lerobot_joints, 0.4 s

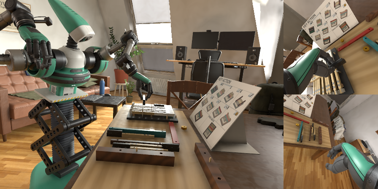R joints 141 97 -89 123 -90 91 -153, 421 -383 303, 1 0 -100, 100 -1 1, 21, tips 15 29 125, 24 65 126, 7 65 126, -10 40 66, -21 39 60. L joints 138 14 -127 97 83 -76 111, 584 66 141, 3 6 -100, -84 -55 -6, 6, tips 15 -37 124, 24 -58 125, 7 -58 125, -10 -42 56, -22 -41 51. Torso joints 160. Base. Camera 1084 -758 352, -52 83 -20, 84 54 5
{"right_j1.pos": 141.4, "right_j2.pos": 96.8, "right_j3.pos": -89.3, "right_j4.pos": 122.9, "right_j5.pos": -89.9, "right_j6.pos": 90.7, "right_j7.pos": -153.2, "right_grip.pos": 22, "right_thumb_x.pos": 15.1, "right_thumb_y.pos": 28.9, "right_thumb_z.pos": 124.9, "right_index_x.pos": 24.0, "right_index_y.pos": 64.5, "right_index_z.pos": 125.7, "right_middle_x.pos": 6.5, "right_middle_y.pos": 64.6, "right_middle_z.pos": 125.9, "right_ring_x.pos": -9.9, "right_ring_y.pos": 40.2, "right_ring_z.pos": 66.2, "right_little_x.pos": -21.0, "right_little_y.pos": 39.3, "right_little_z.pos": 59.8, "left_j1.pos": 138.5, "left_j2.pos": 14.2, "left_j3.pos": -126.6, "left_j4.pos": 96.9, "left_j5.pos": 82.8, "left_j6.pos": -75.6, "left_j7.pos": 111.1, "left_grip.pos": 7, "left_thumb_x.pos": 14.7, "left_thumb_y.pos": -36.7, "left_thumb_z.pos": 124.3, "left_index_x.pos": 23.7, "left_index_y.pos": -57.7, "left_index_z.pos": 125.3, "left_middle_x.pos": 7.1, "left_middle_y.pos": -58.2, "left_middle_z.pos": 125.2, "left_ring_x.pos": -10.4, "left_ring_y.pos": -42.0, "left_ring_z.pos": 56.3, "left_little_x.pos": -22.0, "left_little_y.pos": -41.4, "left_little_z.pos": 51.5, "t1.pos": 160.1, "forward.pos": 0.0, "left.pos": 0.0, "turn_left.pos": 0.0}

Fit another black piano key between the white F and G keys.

{"right_j1.pos": 141.4, "right_j2.pos": 96.8, "right_j3.pos": -89.3, "right_j4.pos": 122.9, "right_j5.pos": -89.8, "right_j6.pos": 90.7, "right_j7.pos": -153.2, "right_grip.pos": 22, "right_thumb_x.pos": 15.1, "right_thumb_y.pos": 28.9, "right_thumb_z.pos": 124.9, "right_index_x.pos": 24.0, "right_index_y.pos": 64.9, "right_index_z.pos": 125.6, "right_middle_x.pos": 6.5, "right_middle_y.pos": 64.6, "right_middle_z.pos": 125.9, "right_ring_x.pos": -9.9, "right_ring_y.pos": 40.3, "right_ring_z.pos": 65.5, "right_little_x.pos": -21.7, "right_little_y.pos": 39.4, "right_little_z.pos": 59.4, "left_j1.pos": 131.9, "left_j2.pos": 12.7, "left_j3.pos": -124.8, "left_j4.pos": 82.9, "left_j5.pos": 92.3, "left_j6.pos": -95.5, "left_j7.pos": 128.2, "left_grip.pos": 0, "left_thumb_x.pos": 16.6, "left_thumb_y.pos": -53.7, "left_thumb_z.pos": 117.9, "left_index_x.pos": 21.7, "left_index_y.pos": -49.4, "left_index_z.pos": 122.6, "left_middle_x.pos": 6.2, "left_middle_y.pos": -49.6, "left_middle_z.pos": 121.2, "left_ring_x.pos": -10.6, "left_ring_y.pos": -42.2, "left_ring_z.pos": 56.1, "left_little_x.pos": -21.3, "left_little_y.pos": -40.5, "left_little_z.pos": 52.0, "t1.pos": 160.1, "forward.pos": 0.0, "left.pos": 0.2, "turn_left.pos": 0.0}
